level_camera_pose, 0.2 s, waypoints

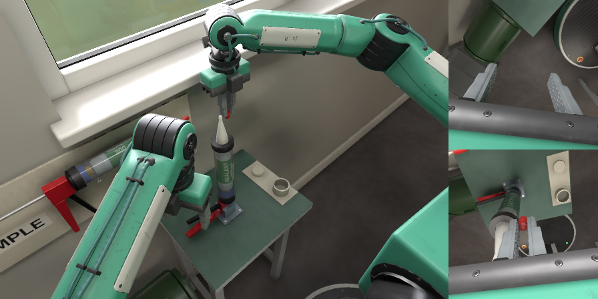R -17 463 593, -1 100 0, 80 0 60, 12. L -101 503 313, 0 100 1, 94 0 -33, 72. Base. Camera 844, -4 71 70, 100 5 0
R496616398499600500580500560012 L475626328500600501594500467072 B500500500

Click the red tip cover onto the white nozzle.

R493599388499600500580500560008 L475626328500600501594500467071
